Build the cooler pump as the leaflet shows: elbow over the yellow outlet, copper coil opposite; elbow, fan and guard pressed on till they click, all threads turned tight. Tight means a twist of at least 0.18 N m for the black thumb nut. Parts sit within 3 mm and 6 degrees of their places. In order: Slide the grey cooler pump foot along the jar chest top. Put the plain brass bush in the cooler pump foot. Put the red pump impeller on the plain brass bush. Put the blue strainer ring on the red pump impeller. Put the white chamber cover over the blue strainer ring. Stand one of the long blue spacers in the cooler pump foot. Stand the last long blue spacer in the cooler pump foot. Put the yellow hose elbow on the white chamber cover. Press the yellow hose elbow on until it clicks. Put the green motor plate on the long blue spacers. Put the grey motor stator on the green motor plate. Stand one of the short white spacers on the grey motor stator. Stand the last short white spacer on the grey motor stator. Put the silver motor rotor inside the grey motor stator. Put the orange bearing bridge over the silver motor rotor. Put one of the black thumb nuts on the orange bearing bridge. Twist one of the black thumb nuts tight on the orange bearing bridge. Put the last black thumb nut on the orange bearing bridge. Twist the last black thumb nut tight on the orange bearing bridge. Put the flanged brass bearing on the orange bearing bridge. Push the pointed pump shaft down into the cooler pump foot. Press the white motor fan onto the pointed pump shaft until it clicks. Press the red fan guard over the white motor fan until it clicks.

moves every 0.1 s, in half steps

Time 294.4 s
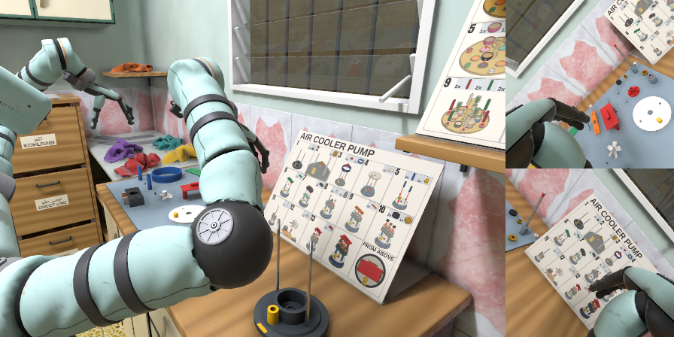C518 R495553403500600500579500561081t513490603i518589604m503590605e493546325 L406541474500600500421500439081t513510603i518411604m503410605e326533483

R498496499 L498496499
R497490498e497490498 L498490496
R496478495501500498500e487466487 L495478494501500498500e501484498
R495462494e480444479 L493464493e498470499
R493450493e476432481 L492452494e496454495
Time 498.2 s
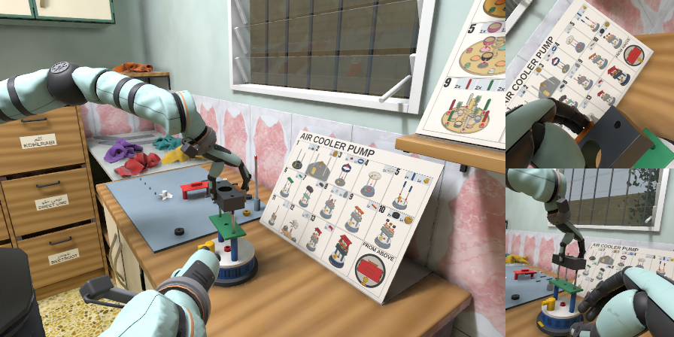C518 R477575352467566568562461568012t513527604i518552606m504552605e421565260 L488569413497600502408499460053t513492605i518428605m504427605e401512437

L496508501500500500500
L496498501
L493494500
hold
L493492500
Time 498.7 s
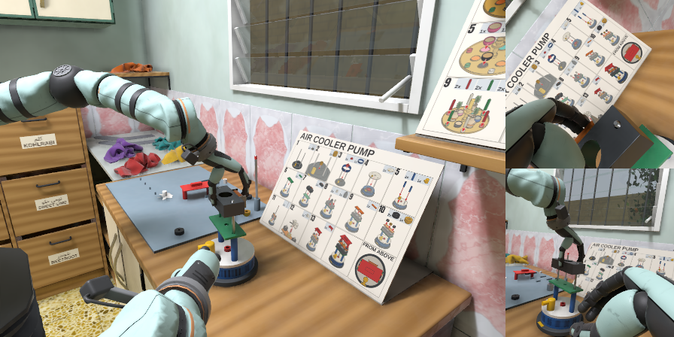C518 R477575352467566568562461568012t513527604i518552606m504552605e421565260 L488571413497600502408498460053t513492605i518428605m504427605e401513437

L493492498
L495492496
L498492497
L497492500
L496494501
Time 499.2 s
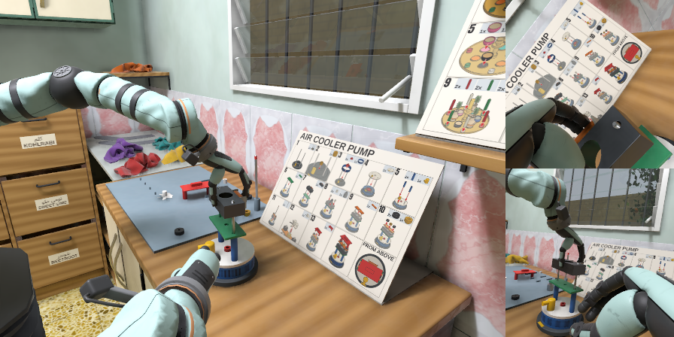C518 R476575352467566568562461568012t513527604i518552606m504552605e421565260 L488572413497600502408498460053t513492605i518428605m503427605e402514437

L496498501
L493498500
L493496500
hold
hold
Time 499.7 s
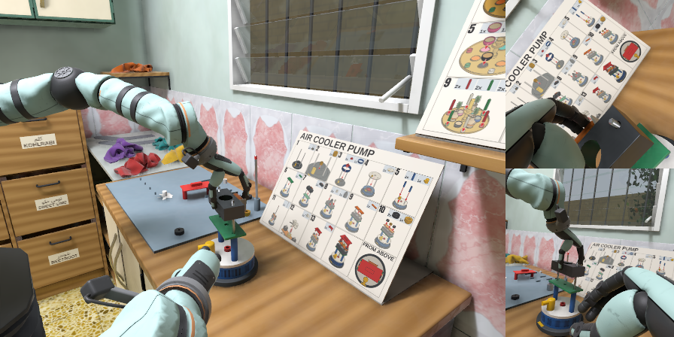C518 R477575352467566568562461568012t513527604i518552606m504552605e421565260 L488573413497600502408498460053t513492605i518428605m504427605e402514437

hold
L496508501
L496528501e507518490
L496536501
L496530501
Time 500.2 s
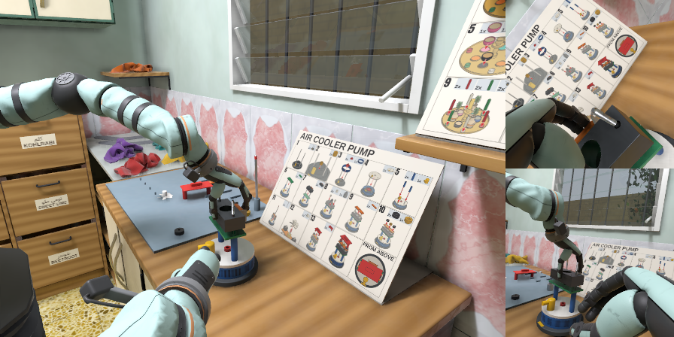C518 R477575352467566568562461568012t513527604i518552606m504552605e421566260 L488581413497600502408498460053t513492605i518428605m503427605e402517436

L496514501
hold
hold
hold
L496496501t501470494i500520498m500511499
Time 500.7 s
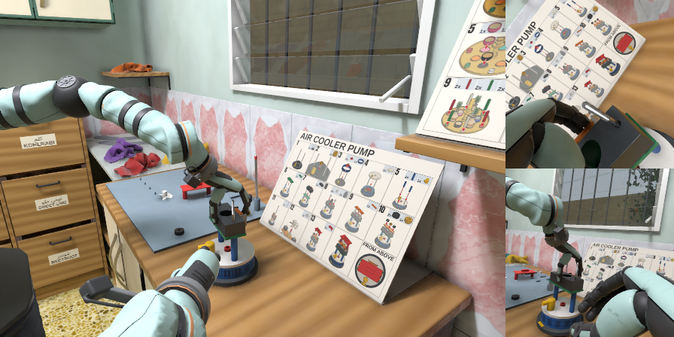C518 R476575352467566568562461568012t513527604i518552606m504552605e421566260 L488583413497600502408498460053t513492605i518428605m503427605e403519436

Lt500489499i500507500m500504500
Lt500501500i500499500m500499500
Lt500501500i500499500m500499500
Lt500501500i500498500m500498500
Lt500501500i500498500m500498500
Lt500505499i500495500m500495500
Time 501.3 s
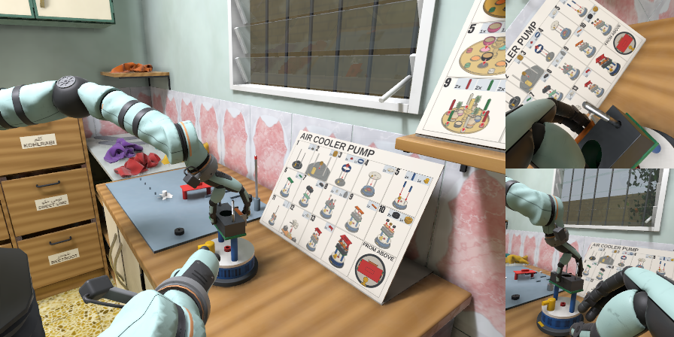C518 R476575352467566568562461568012t513527604i518552606m504552605e421566260 L488582413497600502408498460059t513496604i518424605m503424606e403519436

Lt500511499i500490500m500490500
Lt500509500
Lt500504500i500497499m500496499
Li500502500m500501500
Li500503500m500503500
Lt500499500
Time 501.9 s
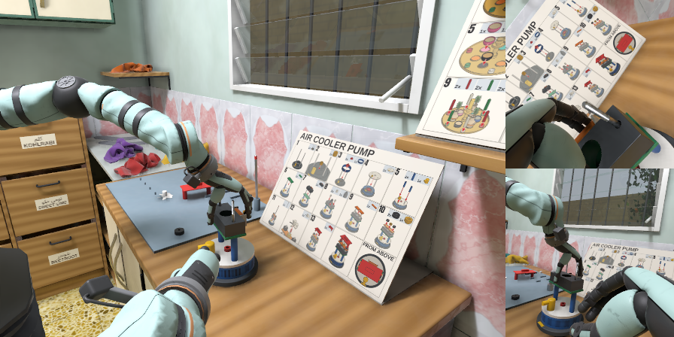C518 R476575352467566568562461568012t513527604i518552606m504552605e421566260 L488582413497600502408498460074t513504604i518418605m503417605e403519436

hold
hold
L496472501
L496448501
L496440501
L496444501
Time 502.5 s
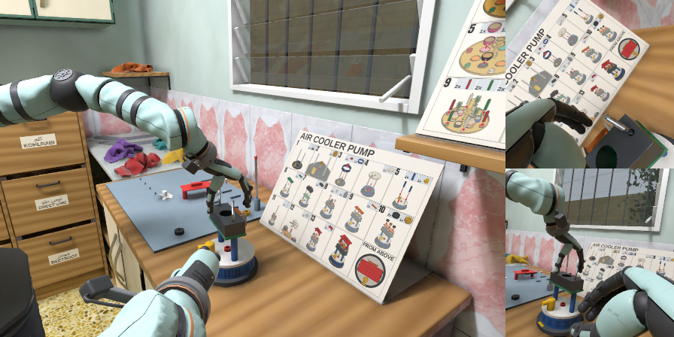C518 R476575352467566568562461568012t513527604i518552606m504552605e421566260 L488574413497600502408498460073t513503604i518418605m503418605e402515437

L497464500
L497486500
hold
hold
L496498501 B500500499
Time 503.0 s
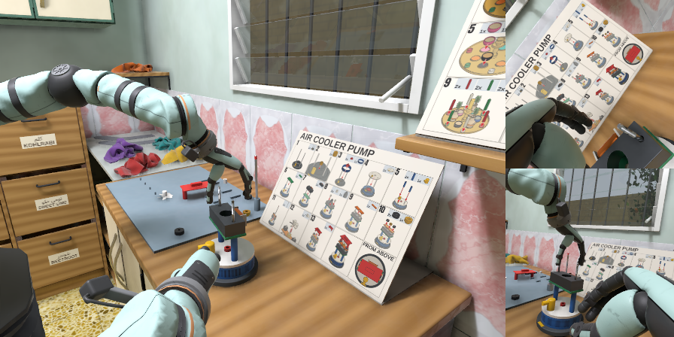C518 R476575352467566568562461568012t513527604i518552606m504552605e421566260 L488570413497600502408498460073t513503604i518418605m503418605e401513437

B501502494
B502506483
B503511471
B505515460
B506518449
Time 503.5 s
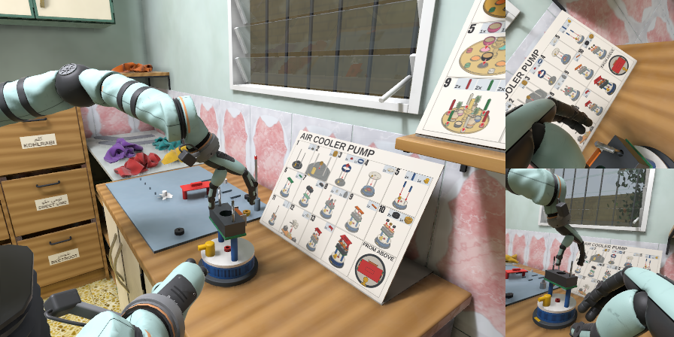C518 R473575344475566571569461561012t513527604i518552606m504552605e411565259 L491570404497600503405498470073t513503604i518418605m503418605e406513437

B508521440
B509523433
B509525428
B510526425
B510527425
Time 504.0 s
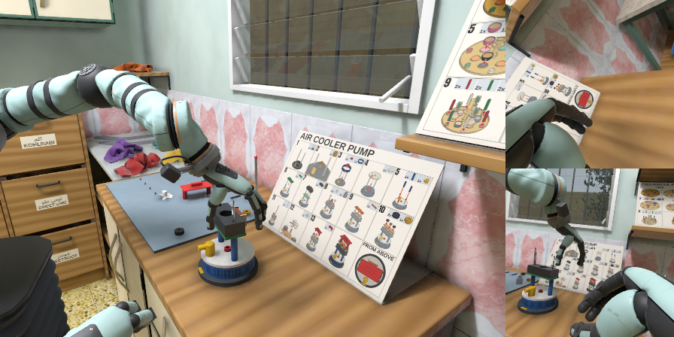C518 R459575326495566575583461540012t513527604i518552606m504552605e378566260 L492570379498600503400498496073t513503604i518418605m503418605e419513433

B510526426
B510525428
B509523433
B508521441
B506518450
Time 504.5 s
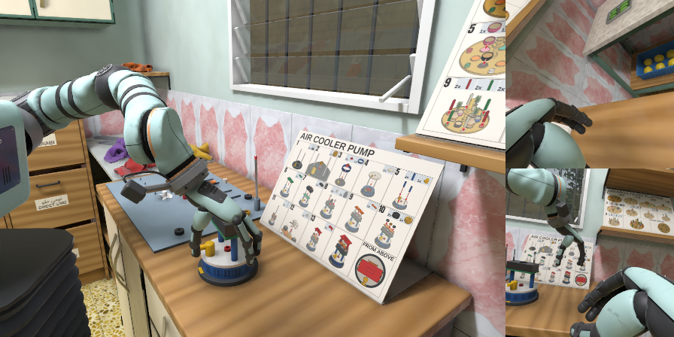C518 R444575314512566574590461520012t513527604i518552606m504552605e347566270 L489570358499600504402498519073t513503604i518418605m503418605e431513426

B505514459
B504511470
B502507482
hold
hold
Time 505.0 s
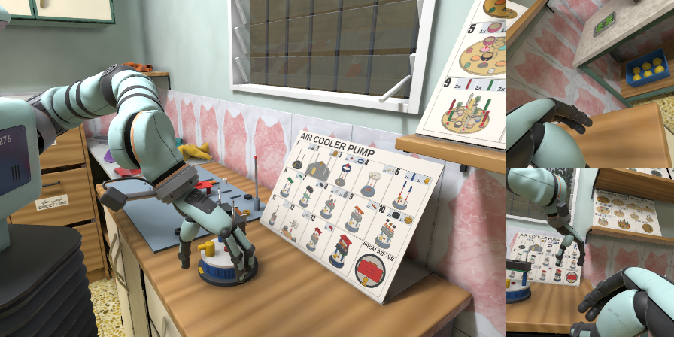C518 R437575310519566573591461511012t513527604i518552606m504552605e336566276 L486570349499600504404498529073t513503604i518418605m503418605e435513423

B500500500
R500496502
R507494506500500498500
R519492506503498497500e525516499
R532490505507496497500e541526501
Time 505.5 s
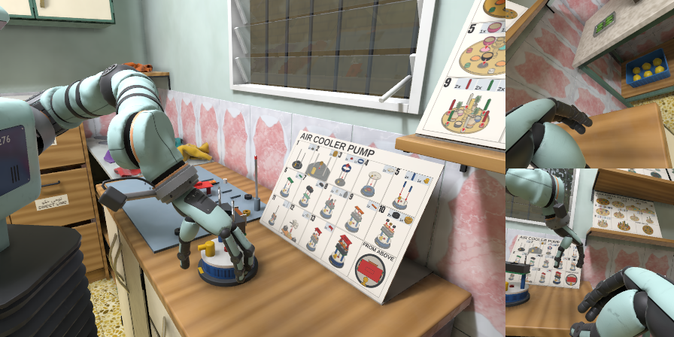C518 R440575310519564574591459511012t513527604i518552606m504552605e338567276 L486570349499600504404498529073t513503604i518418605m503418605e435513423

R543486508509496496500e557530503
R555482512509494496500e571532504
R567478521510490494500e587530505
R577470532510488494500e601524509
R582460543508486494500e613518516
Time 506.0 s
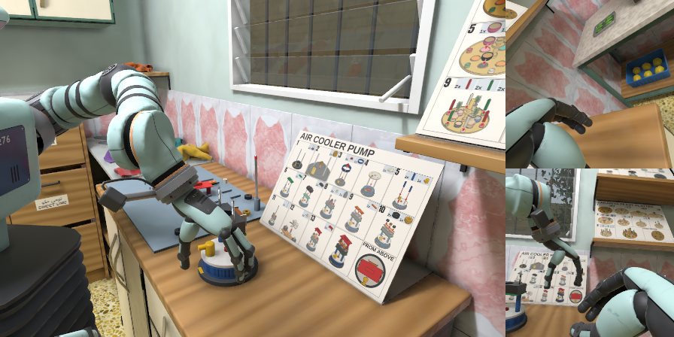C518 R459569316514556582587454516012t513527604i518552606m504552605e359575277 L486570349499600504404498529073t513503604i518418605m503418605e435513423

R586450554506482493500e622506522
R586442565503480495500e628492525
R582434574501480496500e628476531
R576426581497480495500
R566420587493478494500
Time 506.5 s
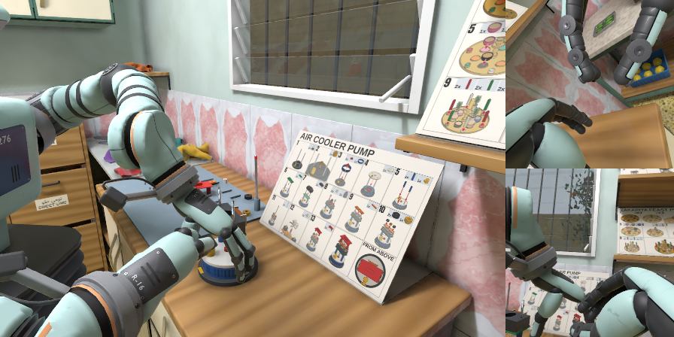C518 R481552335499555584580450533012t513527604i518552606m504552605e394570285 L486570349499600504404498529073t513503604i518418605m503418605e435513423

R554420586491480496500
R543422584489484495500
R531432581486484497500
R517456580485484501500e561444538
R503488579488484508500e542458530
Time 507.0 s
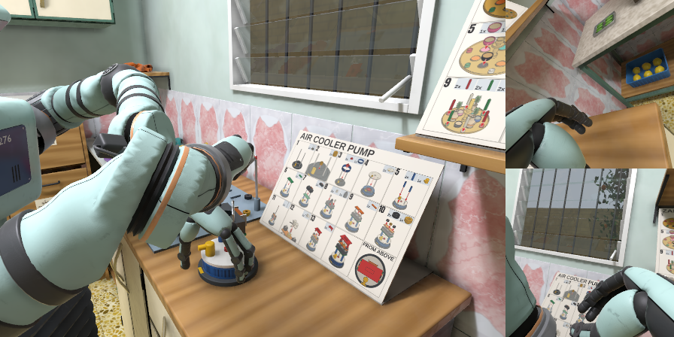C518 R490537357484564575572455553012t513527604i518552606m504552605e417554296 L486570349499600504404498529073t513503604i518418605m503418605e435513423

R494512564490486510500e527478525
R493516539494490507500e516492518
R494508517497496503500
hold
hold
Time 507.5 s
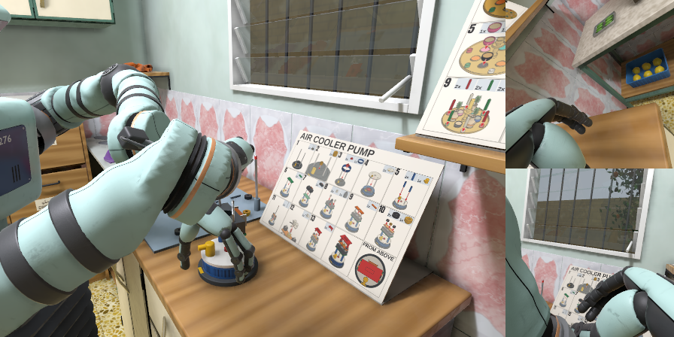C518 R489540364476566572571461559012t513527604i518552606m504552605e420551299 L486570349499600504404498529073t513503604i518418605m503418605e435513423

R497496503
hold
hold
R498522502 L504490530500504500500t500494501i500503500m500503500
R498550502 L509482559500508500500t500489501i500509500m500509500
R499572504 L514474581498510500500t500487500i500511500m500512500
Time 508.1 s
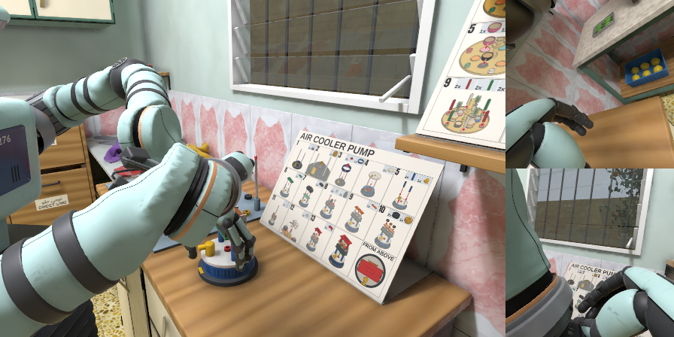C518 R489547364477565572571460559000t518539601i518552606m504552605e419554299 L487569356500600504406499533060t513496605i518424606m503424605e438510430

R497592503 L522466599498510500500t500490500i500511500m500512500
R494614501t491479507 L530450609498512502500t499491500i500511500m500512500
R489626502t487464513 L535434608497512503500t499490500i500511500m500511500
R496486499500500500500t484453519i498480497m500486496 L494492492498500502500t500493500i500507500m500507500
Rt481445517i497478496m500484495 Lt500499500i500500499m500499500
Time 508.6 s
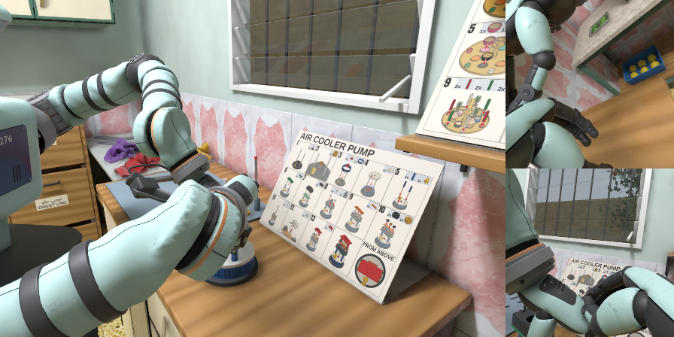C518 R491552364477564573571459558000t518547597i518556606m503558608e419559301 L487572367503600507408500540031t513483605i518439606m504439606e442507443

Rt481445511i498481495m500485494 Lt500507500i500493500m500492500
Rt484451505i499490496m500489494 Lt500509500i500491500m500491500
Rt487455503i500496498m500490495
Rt489457502i501504502m501493497
Rt490458501i501506502
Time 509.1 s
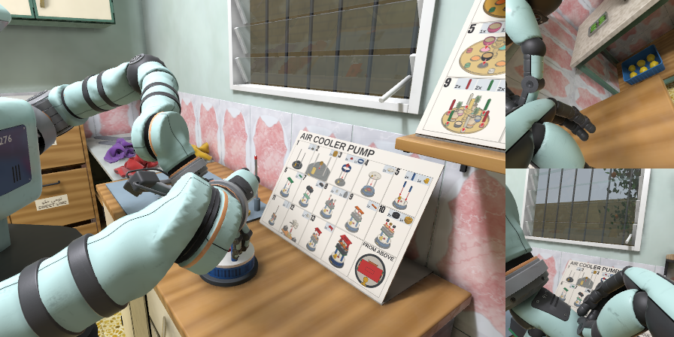C518 R491551364477564574571459558000t511535602i518548604m504545602e419558301 L487573368503600507408500540049t513492605i518430605m504430606e442508443

R496508501t491457501m501499500
R507484495t492457500m500502501
R515462489498500500500i500501501m500505503
R519450482t494465498m499506503 L505480505
R518450484t501497500
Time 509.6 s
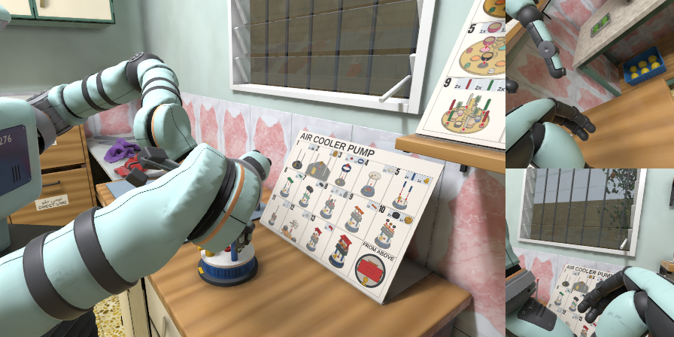C518 R495544361476564573571460558040t504498604i518552606m504549604e423552303 L488570367502600506408500539049t513492605i518430605m504430606e442507443

R508470492t507523502m500503501
R500488498t507528501
Rt505521499
Rt503511498
R495496505
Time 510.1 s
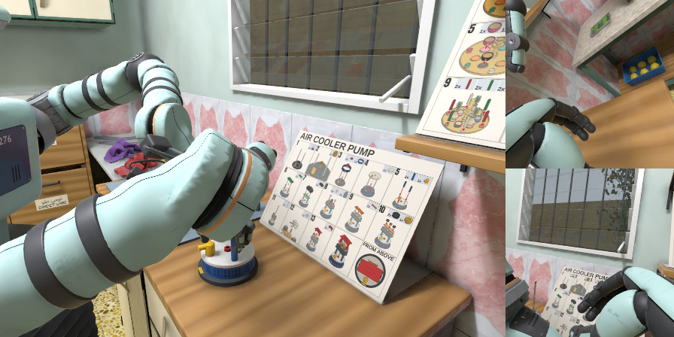C518 R496541359477564573571460558014t512525604i518551606m504552605e424549304 L488570367501600505408499539049t513492605i518430605m504430606e442507443

R486494509t501502500
R469494518498500500500
R458494521496500501500
R467494517
R484496509
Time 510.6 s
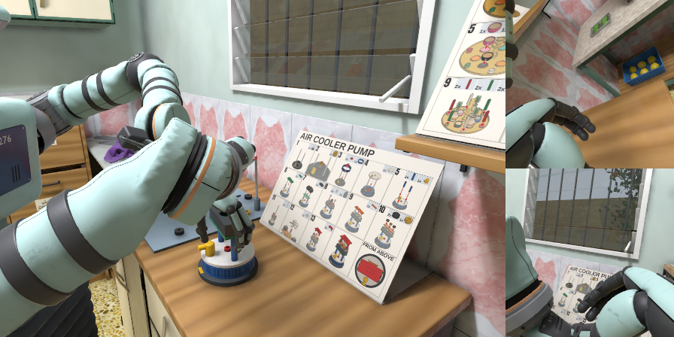C518 R489540363477566572571461559013t513527605i518551606m504552605e420551299 L488570367501600505408499539049t513492605i518430605m504430606e442507443

hold
hold
hold
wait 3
R497498503
hold
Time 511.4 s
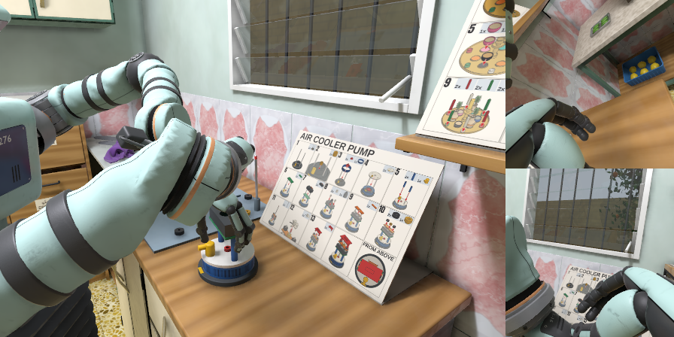C518 R489540363477566572571461559013t513527605i518551606m504552605e420551299 L488570367501600505408499539049t513492605i518430605m504430606e442507443

hold
hold
L482492525t500495500i500505500m500505500
L464484549t500490500i500510500m500510500
L453474569t500495500i500503500m500502500
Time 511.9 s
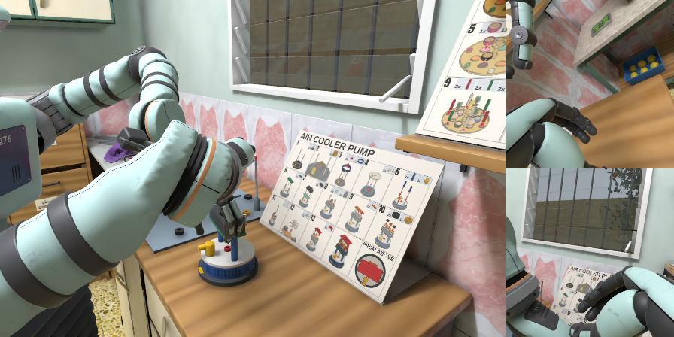C518 R489540363476566572571461559013t513527605i518551606m504552605e420552299 L483568374502600505408500539037t513486605i518436606m504436606e441503449

L452464577t501482496i500511498m500506498
L473450566502494500500t500498500i500504500m500504500
L498448553502486502500t500494499i500506499m500504499
L518470564500476502500t501483495i499512497m500508498
R498502500 L530496583500466500500t500502500i500499500m500501500e489486541
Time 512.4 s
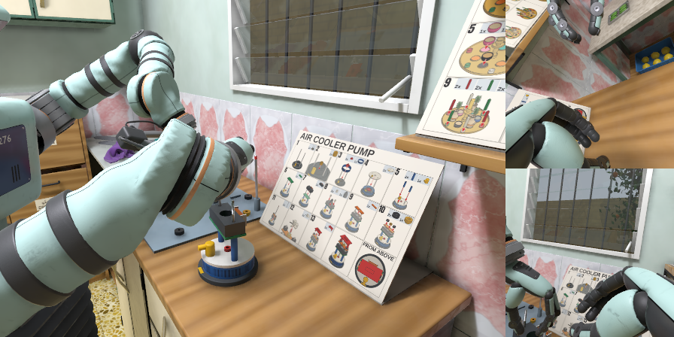C518 R489540363477566572571461559013t513527605i518551606m504552605e420552299 L481559392501600504403500526013t513471602i517448603m504443604e438494465

R499522504 L534508594500464500500m500499501
R497546503 L534508596498464500500
R497570503 L531510597498462500500i500497501
R497588503 L532510595500462500500
R498594502 L534510594500462498500
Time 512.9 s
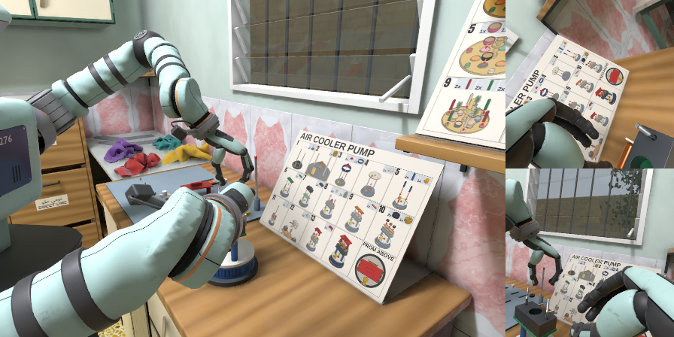C518 R489556363477566572571461559013t513527605i518551606m504552605e418561300 L490562416500600502400500494028t513481604i518440605m504441605e435493477

R496592499 L534510594500464498500
R496578501 L532510593500464500500
R498560502 L532510593500462500500
R498532502 L532510593498462498500
L532510595498464498500e498508518
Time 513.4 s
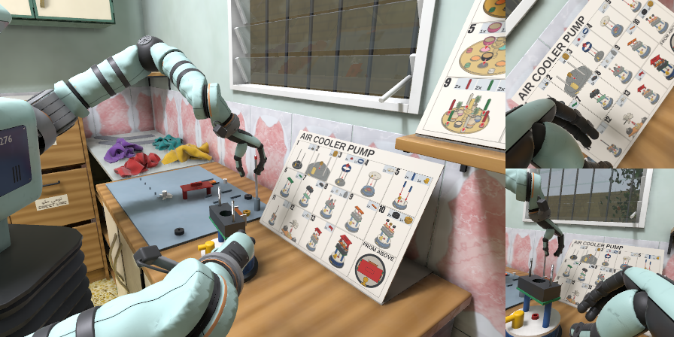C518 R489575363477565572571461559013t513527605i518551606m504552605e414571302 L501566444500600501410500456028t513481604i518440605m504440605e433496487

L532510595500464500500e501512515
L532508593500462500500e503518515
L533510591500464498500e508522510
L533510591500464498500e509522506
L531510591498462498500e512524503
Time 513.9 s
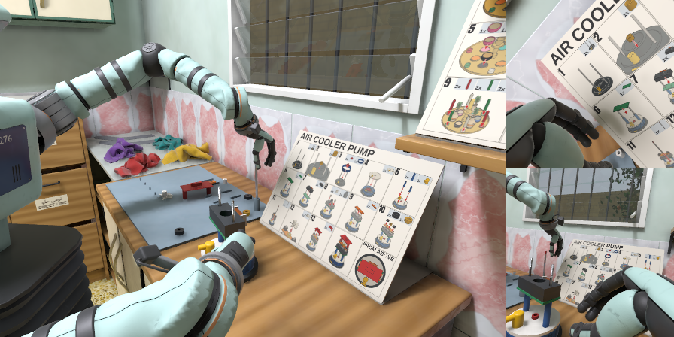C518 R489575363477566572571461559013t513527605i518551606m504552605e414570303 L511570470500600499431499428028t513481604i518440605m504440605e433499491

L530510585498464498500
L523518569500470498500
L517530551500478498500
L511542531500488498500
L504548517
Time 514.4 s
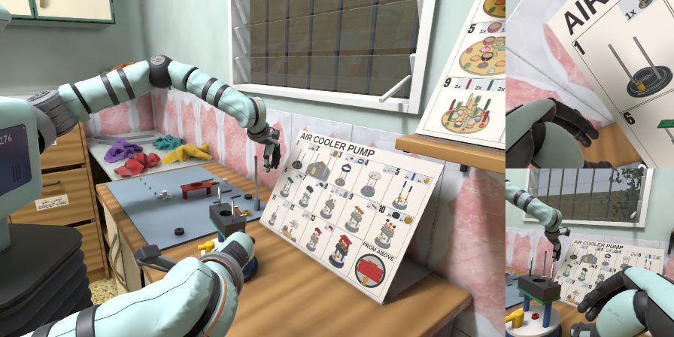C518 R489575363477566572571461559013t513527605i518551606m504552605e414570303 L516579485501600499448499415028t513481604i518440605m504440605e437507491

L499530506
L498508502
hold
L496496499
hold
hold
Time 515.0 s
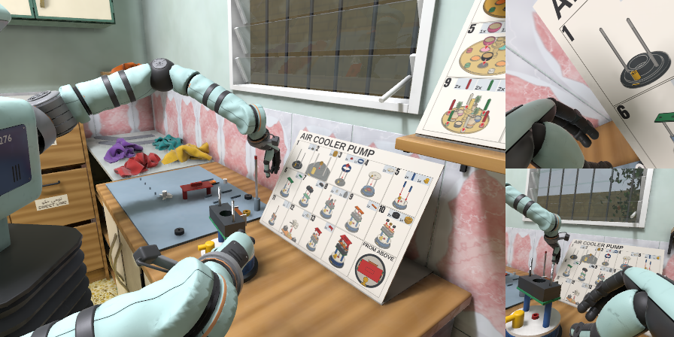C518 R489575363477566572571461559013t513527605i518551606m504552605e414570303 L516582486501600499448500415028t513481604i518440605m504440605e438509491

hold
L498498498
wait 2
L496496499
hold
L498508500
